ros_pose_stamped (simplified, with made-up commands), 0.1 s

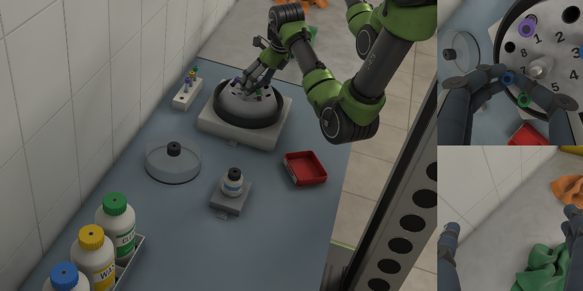R 453 -606 256, 60 -59 -54, -72 -69 -4, 126, tips 0 -75 146, 12 74 147, -12 74 147. L 396 -60 142, 39 35 -85, -43 -75 -50, 7, tips 0 12 144, 12 -13 146, -12 -11 146. Base. Camera 173 1145 973, 18 -74 -65, -94 -32 11
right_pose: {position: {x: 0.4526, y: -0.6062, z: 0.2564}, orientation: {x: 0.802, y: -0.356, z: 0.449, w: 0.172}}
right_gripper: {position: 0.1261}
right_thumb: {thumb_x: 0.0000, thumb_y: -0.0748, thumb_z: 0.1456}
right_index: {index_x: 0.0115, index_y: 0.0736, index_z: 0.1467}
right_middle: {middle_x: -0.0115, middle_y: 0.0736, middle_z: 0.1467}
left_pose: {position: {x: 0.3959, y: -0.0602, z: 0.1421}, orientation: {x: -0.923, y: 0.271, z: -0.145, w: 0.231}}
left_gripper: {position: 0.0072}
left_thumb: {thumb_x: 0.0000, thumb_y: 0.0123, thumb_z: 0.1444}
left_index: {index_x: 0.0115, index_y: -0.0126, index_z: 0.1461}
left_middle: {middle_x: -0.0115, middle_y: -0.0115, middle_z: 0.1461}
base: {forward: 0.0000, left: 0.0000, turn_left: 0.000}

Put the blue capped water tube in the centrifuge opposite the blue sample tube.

right_pose: {position: {x: 0.4524, y: -0.6060, z: 0.2567}, orientation: {x: 0.801, y: -0.356, z: 0.449, w: 0.172}}
left_pose: {position: {x: 0.3960, y: -0.0601, z: 0.1425}, orientation: {x: -0.924, y: 0.266, z: -0.148, w: 0.233}}
left_gripper: {position: 0.0000}
left_thumb: {thumb_x: 0.0000, thumb_y: 0.0093, thumb_z: 0.1434}
left_index: {index_x: 0.0115, index_y: -0.0088, index_z: 0.1447}
left_middle: {middle_x: -0.0115, middle_y: -0.0095, middle_z: 0.1451}
